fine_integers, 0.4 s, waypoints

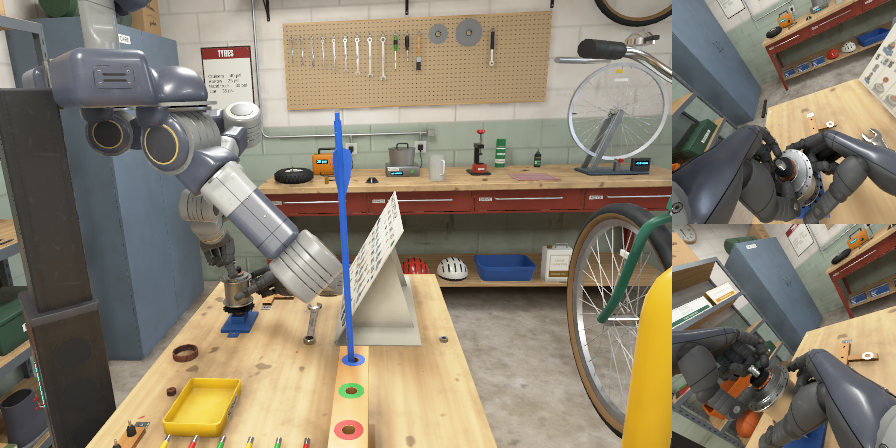R 260 -18 956, -82 49 -29, 51 86 0, 66, tips 15 -9 124, 15 100 125, 6 44 72, -10 41 62, -21 39 57. L 251 -13 991, 19 -8 -98, -42 -91 0, 23, tips 17 -21 106, 16 -73 108, 7 -44 74, -10 -40 66, -21 -39 59. Base. Camera -221 -1005 1393, 60 76 -26, 78 -63 -3
25996,-1833,95647,-4981,-18124,-3758,6638,1479,-923,12385,1475,10050,12535,627,4380,7234,-989,4102,6172,-2142,3886,5687,25101,-1251,99101,30093,-6714,3134,2312,1668,-2051,10628,1644,-7347,10762,662,-4380,7392,-962,-4048,6561,-2134,-3874,5935,0,0,0

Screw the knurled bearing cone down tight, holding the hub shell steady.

26046,-1850,95644,-4978,-18121,-3769,7180,1534,-1252,12305,1497,10607,12398,628,4347,7375,-984,4002,6591,-2123,3916,5931,25139,-1277,99087,30093,-6714,3128,2181,1670,-2096,10628,1638,-7292,10762,663,-4381,7403,-967,-4052,6543,-2113,-3877,5940,-3,-6,3
